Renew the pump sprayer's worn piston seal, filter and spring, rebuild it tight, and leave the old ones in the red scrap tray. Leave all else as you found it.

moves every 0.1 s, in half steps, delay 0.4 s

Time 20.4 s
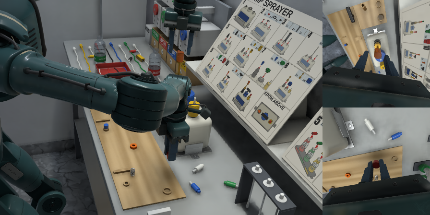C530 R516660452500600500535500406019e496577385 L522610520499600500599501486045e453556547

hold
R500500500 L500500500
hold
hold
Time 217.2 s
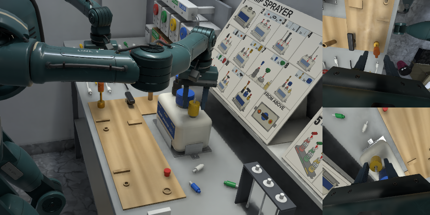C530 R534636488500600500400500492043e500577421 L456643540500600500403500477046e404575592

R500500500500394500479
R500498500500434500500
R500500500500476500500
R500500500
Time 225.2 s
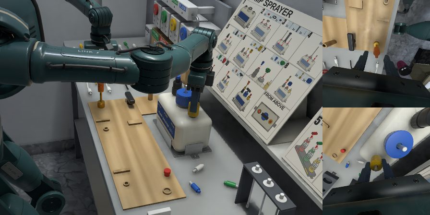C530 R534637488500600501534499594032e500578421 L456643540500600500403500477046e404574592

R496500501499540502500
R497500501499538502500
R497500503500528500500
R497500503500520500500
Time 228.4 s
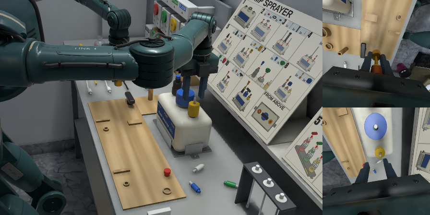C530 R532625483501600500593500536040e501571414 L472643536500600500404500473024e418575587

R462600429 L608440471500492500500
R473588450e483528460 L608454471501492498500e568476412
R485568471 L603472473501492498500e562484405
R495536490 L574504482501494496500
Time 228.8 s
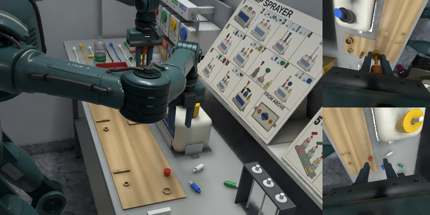C530 R521641461501600500593499536040e498577392 L496625529499600499406499467024e434569576

R499512497 L542528490501496496500
R500500500 L517526500
hold
L500502500500500500500
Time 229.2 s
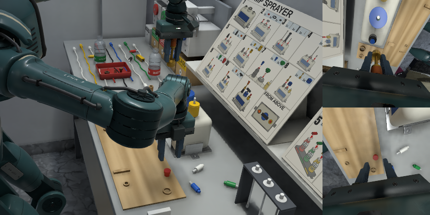C530 R517657452500600500593500536040e495584382 L516616524499600499407498462024e449564557

hold
hold
hold
L501502496
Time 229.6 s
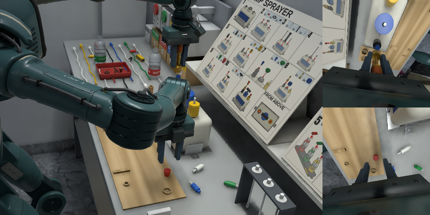C530 R517658451500600500593500536040e494584382 L522621523500600500408500460024e452566552

L503502492
L503502491
L505502491
L505502491
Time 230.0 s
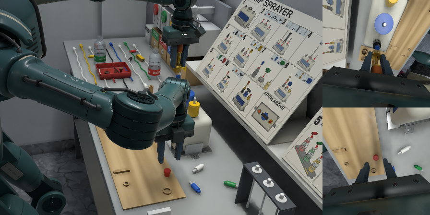C530 R517658451500600500593500536040e494584382 L522621523500600500408500460024e452566552

L503504491
L503506492
L501508498
L500510500
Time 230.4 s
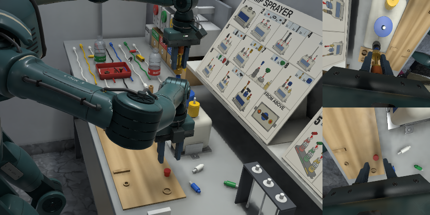C530 R517658451500600500593500536040e494584382 L523621521500600500408500460024e453567550

L499512502
L500512500
L500512500
L500510500
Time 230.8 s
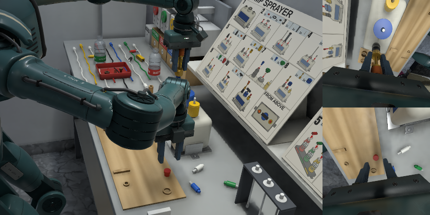C530 R517658451500600500593500536040e494584382 L523623520500600500408500460024e454568549

L500510500
L500510500
L500512500
hold
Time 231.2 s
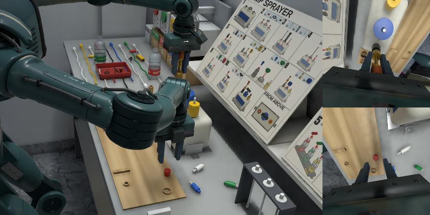C530 R517658451500600500593500536040e494584382 L523625520500600500408500460024e454569549

hold
hold
L501506498500546500500
L501506498500592500500e503500499
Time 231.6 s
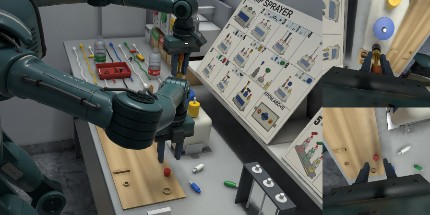C530 R516658451500600500593500536040e494584382 L523627520500600500408500460024e454570549

L501506498499610502500
L501506498499612502500
L501506498499612502500e501500498
L501506498499612502500
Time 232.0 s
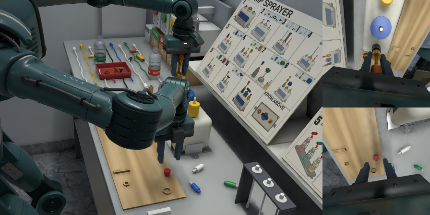C530 R516658451500600500593500536040e494584382 L523627520500600500402500482024e454570549

L501506498499612502500
L501504498499612502500
L503504499499614502500e498502499
L503504499499614502500
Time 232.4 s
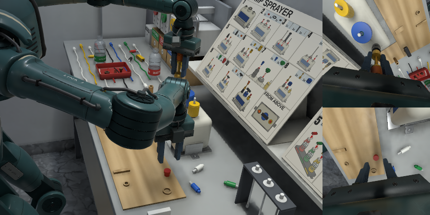C530 R516658451500600500593500536040e494584382 L523627520500600500419500559024e454570549

L503504499502612501500
L503504499500612500500
L503504499500612500500e500496500
L501504496500612500500
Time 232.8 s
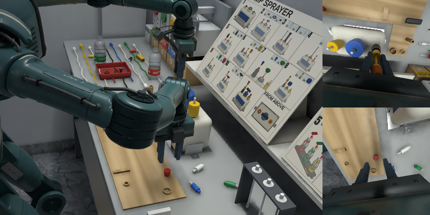C530 R516658451500600500593500536040e494584382 L523627520500600500488500599024e454571549

L501504496499612502500
L501504496499614502500
L501504496499614502500e498500499
L501502496499612502500
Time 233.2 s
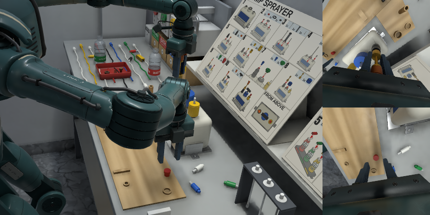C530 R516658451500600500593500536040e494584382 L523627520500600500564500577024e454571549

L501502496499612502500
L501502496499612502500
R500500500 L501502496499612502500e498500499
L501502496499612502500
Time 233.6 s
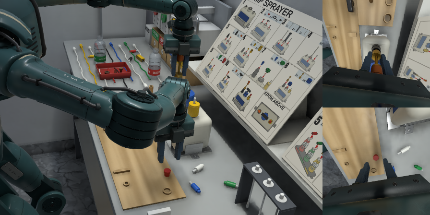C530 R517658451500600500593500536040e494584382 L523627520500600500600500505024e454571549

L501502496499614502500
L501502498499614502500
L501502498499612502500e501498496
L501502498499604502500
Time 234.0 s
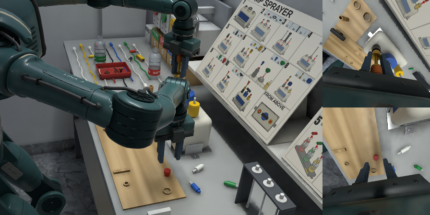C530 R516658451500600500593500536040e494584382 L523627520501600500572500431024e454571549

L501500498500566500500
L501502498500526500521
hold
hold
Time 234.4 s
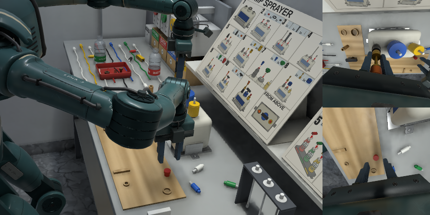C530 R516658451500600500593500536040e494584382 L523627520500600500498500400024e454572549

L500500500
L500500500500492500500
L500500500500452500500
L500500500500408500500e501494498
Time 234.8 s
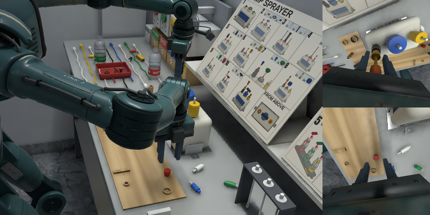C530 R516658451500600500593500536040e494584382 L523627520500600500478500403042e454572549

L500500500501386498500
L500500500501384498500
L500500500500384500500
L500502500500382500500e498498499
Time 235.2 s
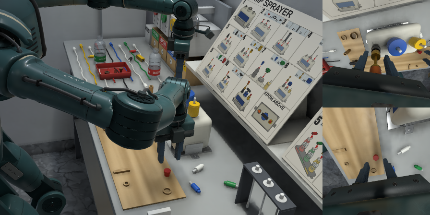C530 R517658451500600500593500536040e494584382 L523627520500600499502499400045e454572549

L500500500501382498500
L500500500501384498500
L500500500500384500500e498498499
L500500500500384500500
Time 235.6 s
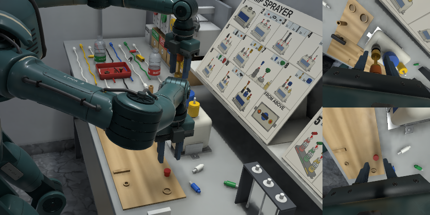C530 R516658451500600500593500536040e494584382 L523627520500600500577500436045e454572549

L500500500501384498500
L500502500501384498500e497498501
L499500502500382500500
L500500500500382500500
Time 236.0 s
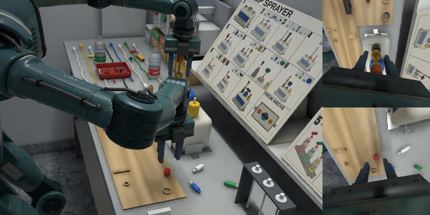C530 R516658451500600500593500536040e494584382 L523627520500600500600500507045e454571549

L500500500501384498500e500498500
L500500500501384498500
L500500500499384497500
L500502500498392499469e500496500
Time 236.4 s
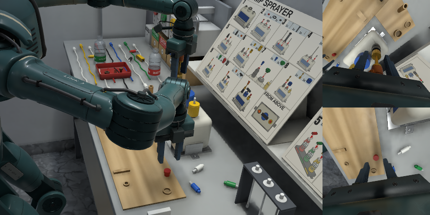C530 R516658451500600500593500536040e494584382 L523627520500600500550500586045e454571549

L500500500500430500500
L500500500
hold
hold
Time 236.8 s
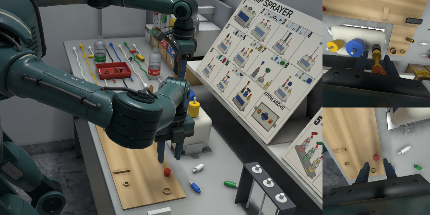C530 R517658451500600500593500536040e494584382 L523627520500600500468500595044e454571549

hold
L501500498498508499500
L501500498498548499500
L501500498500592500500
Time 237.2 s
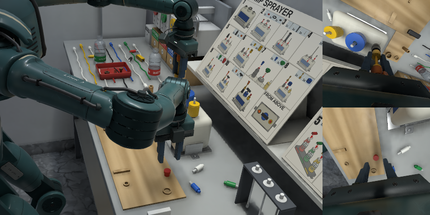C530 R516658451500600500593500536040e494584382 L523627520500600501449499586025e454570549

L501500498499612502500
L501500498499616502500e497500501
L501500498499618502500
L501500498499618502500
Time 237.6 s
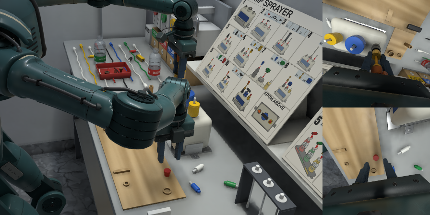C530 R516658451500600500593500536040e494584382 L523627520500600500462499593025e454570549

L501500498499618502500e501496498
L501500498497618501500
L501500498497616501500
L501500498499616502500
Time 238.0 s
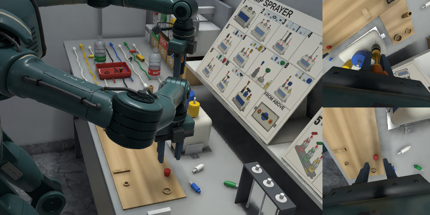C530 R517658451500600500593500536040e494584382 L523627520500600501544499590025e454571549

L501500498499616502500e503500497
L501500498499618502500
L501500498499618502500
Re500502500 L501500498499616502500e501500496
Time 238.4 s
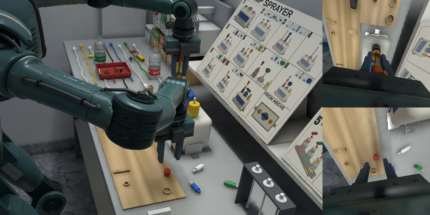C530 R516658451500600500593500536040e494584382 L523627520501600500599499514025e454571549

L501500498499616502500
L501500498499618502500
L501500498500618500500e503498499
L501500498500608500500
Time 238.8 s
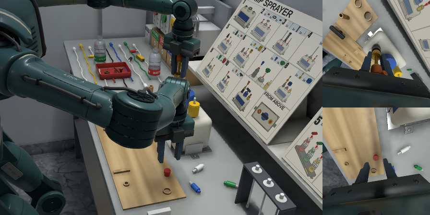C530 R516658451500600500593500536040e494584382 L523627520501600500575499434025e454572550

L501500498500568500500
L501500498500526500500
hold
hold
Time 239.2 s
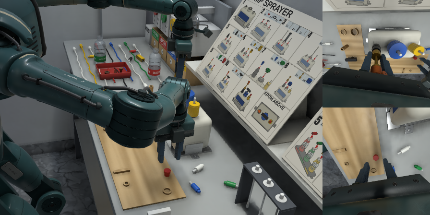C530 R517658451500600500593500536040e494584382 L523627520500600499499499400025e454572550

hold
L501500498500500500521
hold
hold
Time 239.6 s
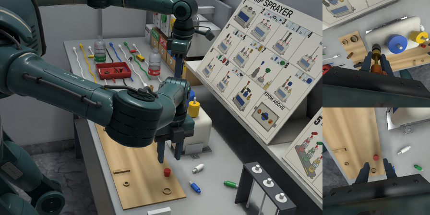C530 R516658451500600500593500536040e494583382 L523627520500600499478499402025e454572549

hold
L500500500500492500500
L500500500500454500500
L500500500500412500500
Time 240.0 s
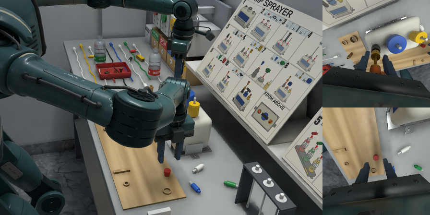C530 R517658451500600500593500536040e494583382 L523627520500600499478499403042e454572549

L500500500501392498500
L500500500503388499500e502496501
L500500500500388500500
L502500501500388500500
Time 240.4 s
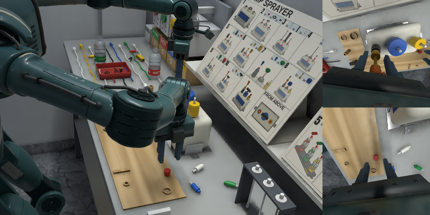C530 R517658451500600500593500536040e494583382 L523627520500600499501499400046e454572549

L499502502500388500500e499500502
L500500500501388498500
L500500500501388498500
L500500500500390500500e502498501
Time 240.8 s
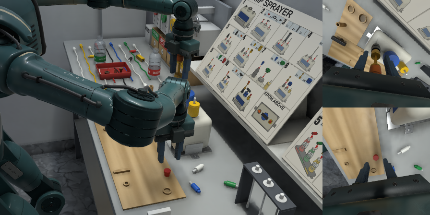C530 R517658451500600500593500536040e494583382 L523627520500600500574500433046e454572549

L500500500500390500500
L500500500501388498500
Re500502500 L500500500501388498500e500498500
L500500500500388500500
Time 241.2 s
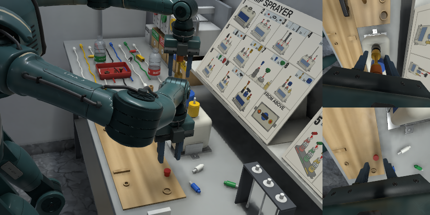C530 R516658451500600500593500536040e494583382 L523627520501600500600499509046e454572549

L500500500500388500500
L498502499500388500500
L500500500501388498500e499498502
L500500500501390498500
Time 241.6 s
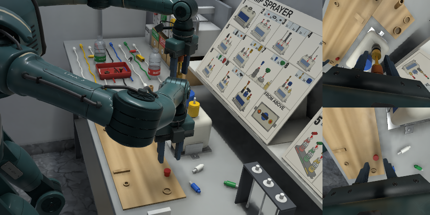C530 R516658451500600500593500536040e494583382 L523627520500600501561499579046e454572549

L500500500501390498500
L500500500498388499500e499498502
L500500500498388499500
L499500502501388498500
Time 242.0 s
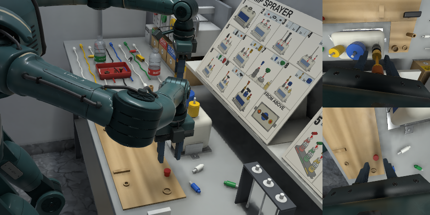C530 R517658451500600500593500536040e494583382 L523627520500600501483499598046e454572549

L500500500501388498500
L500500500500388500500e502498501
L500500500500388500500
L500500500501388498500
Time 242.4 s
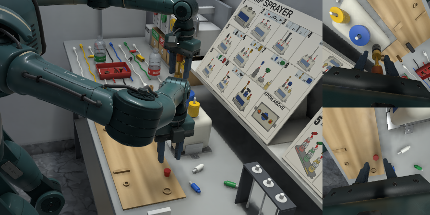C530 R516658451500600500593500536040e494583382 L523627520500600500416500554046e454572549

Re500500500 L500500500501390498500e499498502
L500500500500396500469
L501500498500434500500
L500502500500476500500
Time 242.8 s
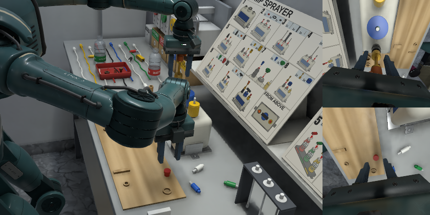C530 R517658451500600500593500536040e494584382 L523627520500600500403500474046e454572549

hold
L500500500
hold
L498500499500508500500
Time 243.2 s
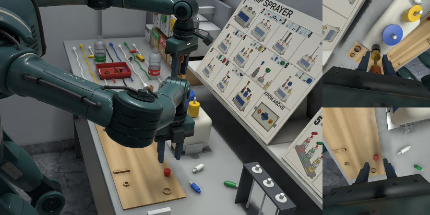C530 R517658451500600500593500536040e494583382 L523627520500600500434499425035e454572549

L498500499500546500500
L498500499499588502500e500498500
L500500500499608502500
L500500500499612502500
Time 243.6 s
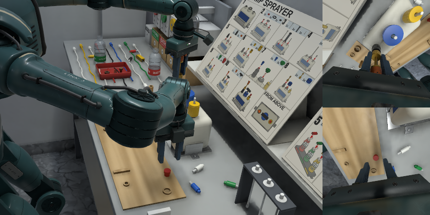C530 R517658451500600500593500536040e494583382 L523627520500600500435500424025e454572549

L500500500499612502500e502498501
L500500500499612502500
L500500500499612502500
L502500501499610502500e503498499
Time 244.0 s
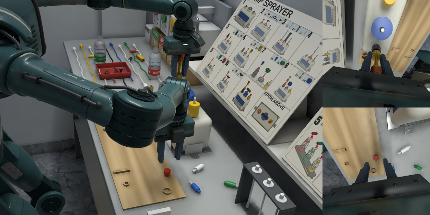C530 R516658451500600500593500536040e494583382 L523628520500600500403500478025e454572549

L502500501499610502500
L502500501501612503500
L503500499502612501500
L503500499500612500500e503496499
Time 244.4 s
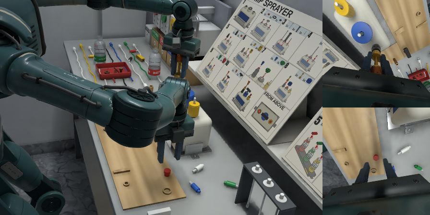C530 R516658451500600500593500536040e494583382 L523628520500600500418500557025e454572549

L503500499500612500500
L503500499500612500500
L503500497499612502500e503498497
L503500497499612502500
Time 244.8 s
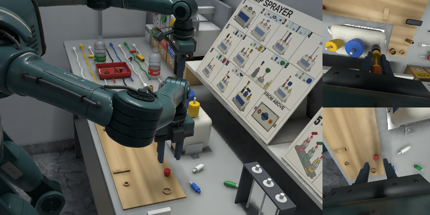C530 R516658451500600500593500536040e494583382 L523628520500600500486500599025e454573549

L503500497500612500500
L503500497500612500500
L502500494499612502500e501496498
L502500494499612502500
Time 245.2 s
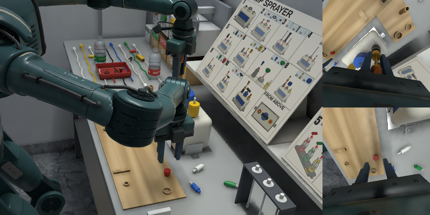C530 R516658451500600500593500536040e494583382 L523628520500600500563500577025e454572549

L502500494499612502500
L501500496499612502500
L499500496499612502500e503496499
L499500496499612502500
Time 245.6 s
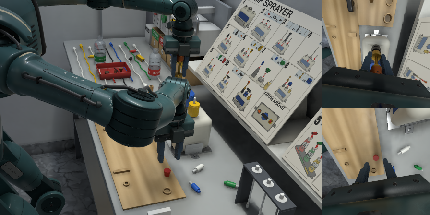C530 R516658451500600500593500536040e494583382 L523628520500600501600500506025e454572550

L499500496499612504500
L499500496499612504500
L499500496499612502500e503498499
L499500497499604502500
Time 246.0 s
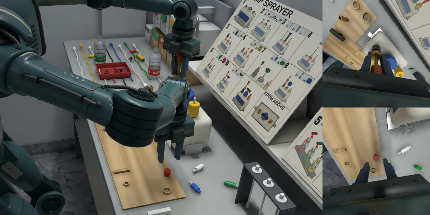C530 R517658451500600500593500536040e494583382 L523628520501600500572500430025e454572550

L499500497499566502500
L499500497500524500500
L499500497500504500500
hold
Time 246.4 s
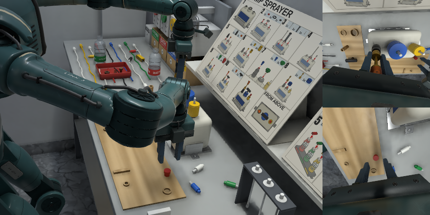C530 R516658451500600500593500536040e494583382 L523628520500600500498500400025e454572549

hold
hold
L499500497500500500521
hold
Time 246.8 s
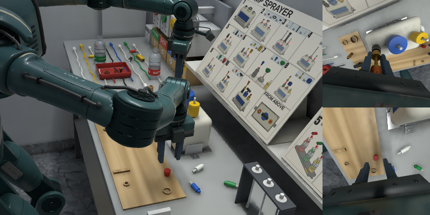C530 R517658451500600500593500536040e494583382 L523628520500600500478500402024e454572549

hold
hold
L499500502500492500500
L499500502500454500500
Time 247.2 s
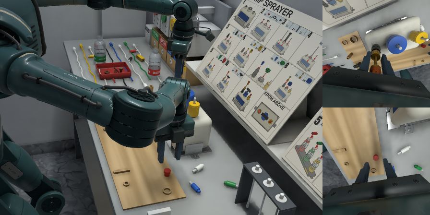C530 R517658451500600500593500536040e494583382 L523628520500600500478500403034e454572549

L500500500500412500500e502496501
L500500500500392500500
L500500500501388498500
L500502500501388498500
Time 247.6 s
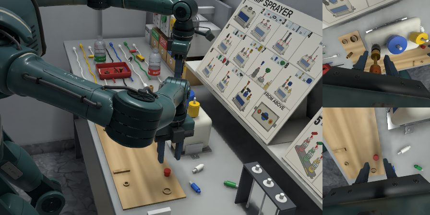C530 R517658451500600500593500536040e494583382 L523628520500600500484500401045e454572549

L500500500500388500500e503496499
L500500500500388500500
L502500501501388498500
L500500500501390498500
